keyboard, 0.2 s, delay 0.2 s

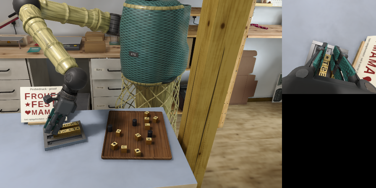R -336 559 734, -45 87 -20, -40 1 92, 21. Base. Camera 1460, 2 47 88, 100 -4 0

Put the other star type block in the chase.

> f3 w1 x21
